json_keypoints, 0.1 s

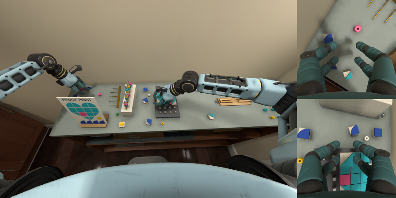R 444 -72 81, 19 50 -85, 98 -1 21, 25, tips 19 -20 131, 19 21 131, -19 21 131, -19 -21 132. L 544 374 90, 15 -19 -97, -79 -61 0, 36, tips 19 26 131, 19 -26 131, -19 -26 131, -19 26 131. Base. Head -3 56. Camera 125 -3 572, 55 -3 -83, -5 -100 0
{"right": {"points": [421.6, -131.3, 182.2, 422.2, -71.5, 75.8, 466.0, -71.9, 85.3], "thumb": [18.6, -20.3, 131.0], "index": [18.6, 20.7, 130.9], "middle": [-18.6, 21.4, 131.0], "ring": [-18.6, -21.2, 131.6]}, "left": {"points": [525.9, 397.5, 206.2, 522.3, 357.1, 89.8, 566.6, 391.5, 90.0], "thumb": [18.6, 26.0, 131.3], "index": [18.6, -26.2, 131.1], "middle": [-18.6, -25.6, 131.0], "ring": [-18.6, 26.2, 130.8]}, "base": [0.0, 0.0, 0.000], "head": [-0.050, 0.980]}

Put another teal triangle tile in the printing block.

{"right": {"points": [420.7, -131.7, 178.8, 421.2, -71.8, 72.3, 465.1, -72.2, 81.8], "thumb": [18.6, -20.1, 130.9], "index": [18.6, 21.6, 130.9], "middle": [-18.6, 17.9, 130.1], "ring": [-18.6, -17.3, 131.0]}, "left": {"points": [525.8, 397.4, 206.4, 522.3, 357.1, 90.0, 566.3, 391.4, 90.2], "thumb": [18.6, 25.7, 131.2], "index": [18.6, -26.3, 131.0], "middle": [-18.6, -25.4, 130.6], "ring": [-18.6, 25.3, 130.2]}, "base": [0.0, -0.1, 0.000]}
